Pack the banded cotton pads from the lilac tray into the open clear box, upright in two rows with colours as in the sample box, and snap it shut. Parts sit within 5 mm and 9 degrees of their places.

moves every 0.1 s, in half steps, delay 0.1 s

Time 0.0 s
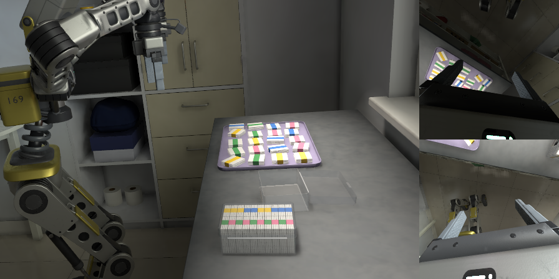C519 R460557528500600500532500405110e416520474 L455552610500600500468500595110e408509664

hold
B500500496
B500500487
B500500475
B500500463
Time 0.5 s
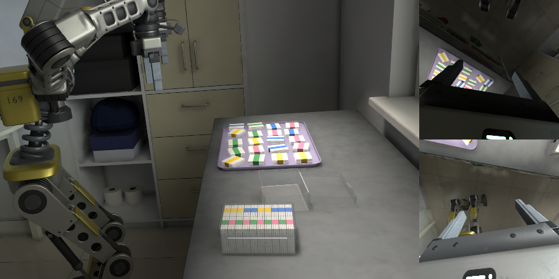C519 R458557524500600500528500404110e412520472 L456553607500600500471500596110e411509662

R500500497 L500500497 B500500452
B500500442
R498500499 B500500434
R498500499 B500500429
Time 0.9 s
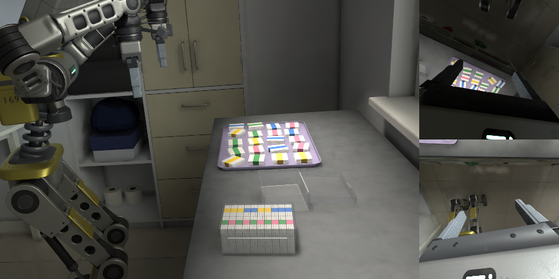C519 R446557508500600500512500401110e392520464 L459553589500600500488500599110e424509651

B500500426
L501500498 B500500425
B500500426
L500500500 B500500429
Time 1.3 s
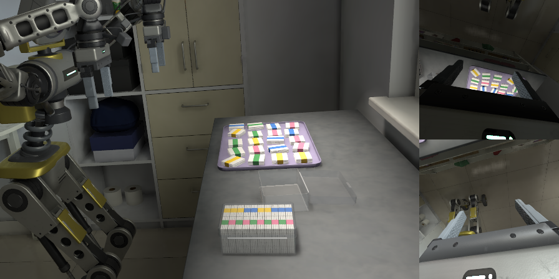C519 R427557490500600500489500401110e364521459 L457553566500600500511500599110e438509634

B500500435
B500500442
B500500451
B500500462
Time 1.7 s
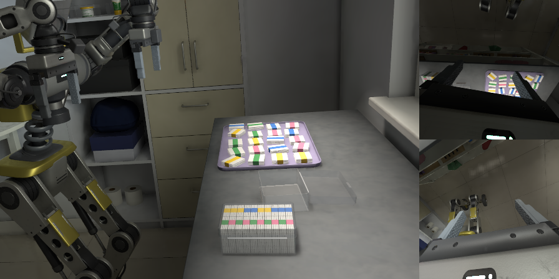C519 R408557479500600500471500404110e341521460 L452553548500600500529500596110e446509619

R502500501 L500500503 B500500474
B500500486
R503500502 B503500494
L502500501 B513500492
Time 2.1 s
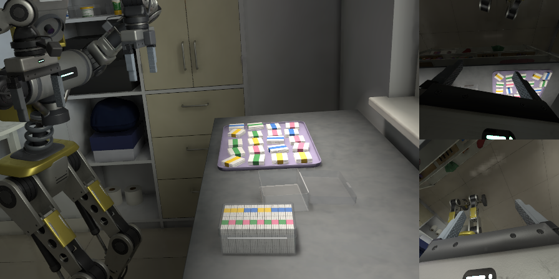C519 R403557476500600500466500406110e335520461 L451552543500600500534500594110e448509614

B526500483
B539499474
R502502497 L502502497 B550498467
R500500497 B557498462
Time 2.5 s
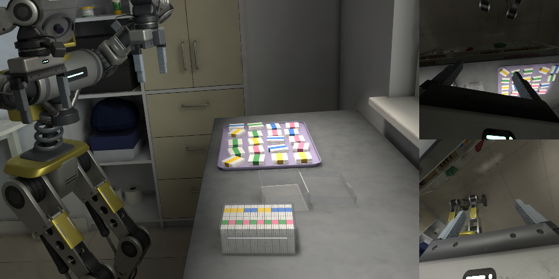C519 R409557469500600500460500408110e339520459 L460552534500600500539500592110e458509607

B560498459
B560498459
L498500499 B557498462
B551498466
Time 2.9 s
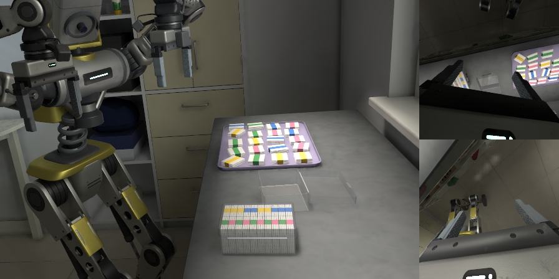C519 R420557451500600500448500414110e350520450 L479553508500600500552500586110e490509578

B541499472
B529499480
L498498503 B516499489
hold
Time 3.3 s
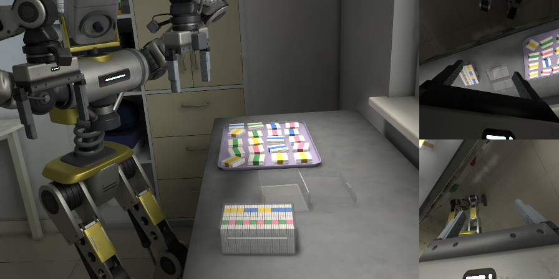C519 R424557442500600500443500418110e354520445 L487553495500600500557500582110e502509564

R499500502
hold
L502500501
hold
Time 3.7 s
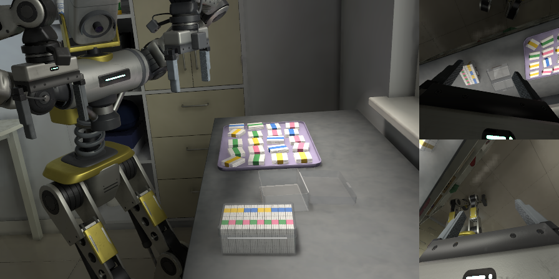C519 R423557443500600500443500418110e354520446 L487552495500600500557500582110e502509565

hold
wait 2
L505502496498500499500
L513502492492502497500
L524504488486504495500
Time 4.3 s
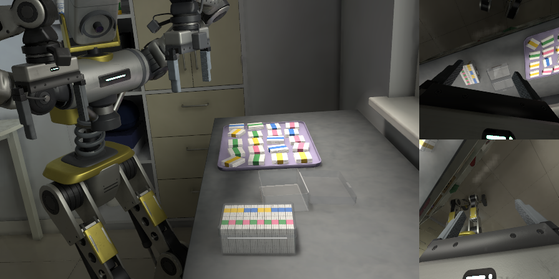C519 R424557442500600500443500418110e354520446 L488553495501600499557501582110e503509565

L533504482483504493500
L545504475478506489500
L555502471473508486500
L564498469468510482500
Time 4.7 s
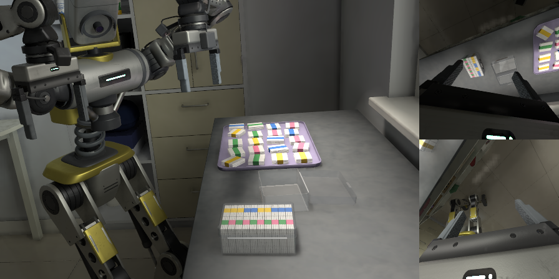C519 R424557442500600500443500418110e354520446 L496554490507598484561509579110e507511570

L571494467464512479500
L576488466461516475500
L581480467461520469500
L583472471458522462500
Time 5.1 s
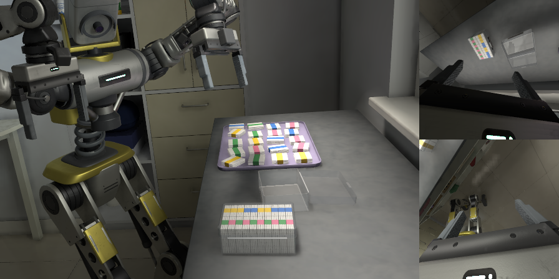C519 R424557442500600500443500418110e354520446 L512552483520588457571517568110e513515578

L581464477457526457500
L575454485458528452500
L565448492458530445500
L550442502459532441500
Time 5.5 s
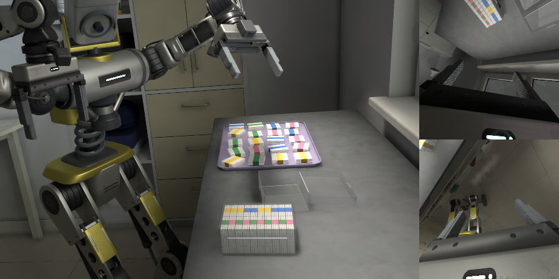C519 R424557442500600500443500418110e354520446 L529543478533560427588508547110e518522591

L535436513460534439500
L517430524459532441500e509536573
L500428537453530452500e502532576
L488430551453528466500e500540576
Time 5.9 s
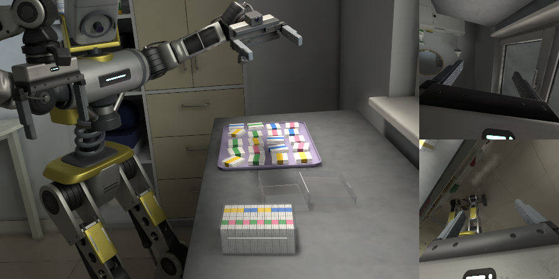C519 R424557442500600500443500418110e354520446 L535529482530518406594478526110e520530607

L485440563457528481500e495540573
L487458569464530492500e490538569
L488486572476528495500e485534566
L489516571491526496500e482536563
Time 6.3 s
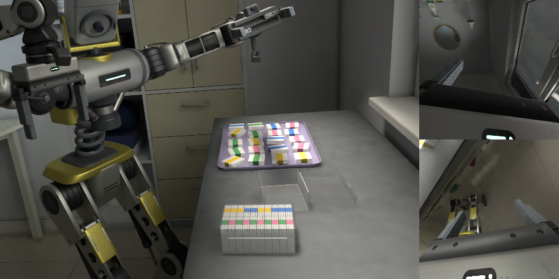C519 R424557442500600500443500418110e354520446 L533518494512488401595472515110e519536619

L487538569502524494500e478530558
L485566573515526493500e473530562
L488582572522522496500e471530558
L488590568530518499500e470526552
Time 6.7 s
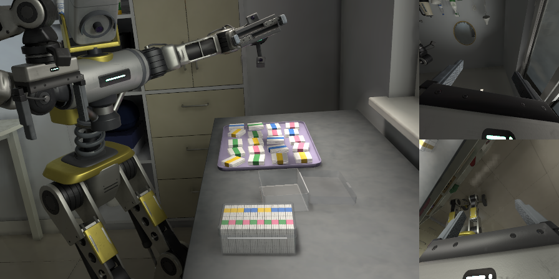C519 R424557443500600500443500418110e354520446 L530528512491490401595468495110e512545636

L490600569536514501500e468520548
L495606573540510502500e467518545
L498608575544506504500
L502604576545502505500
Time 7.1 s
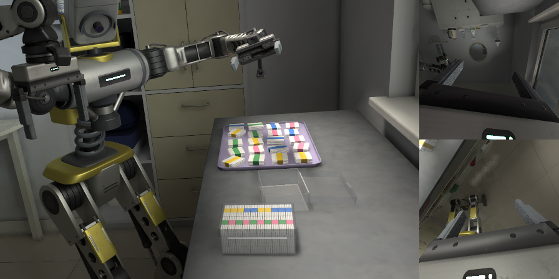C519 R424557442500600500443500418110e354520446 L528550528482518403594474478110e505549646

L504598577544498507500
L506592578543494506500
L507584576541492508500
L506574571537492507500
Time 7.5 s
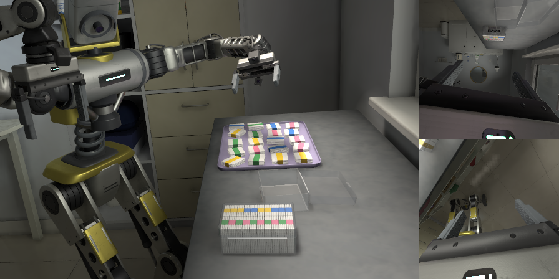C519 R424557442500600500443500418110e354520446 L529569543483544412595485474110e499550652

L506562563533490506500
L504550557528490505500
L503540547524492505500
L503530537519494504500
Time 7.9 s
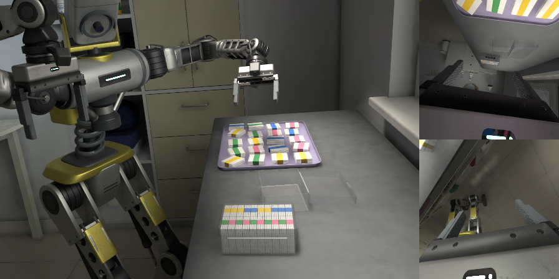C519 R424557442500600500443500418110e354520446 L530584559486565425598497479110e493552657

L502518524513496502500
L502508511
hold
hold
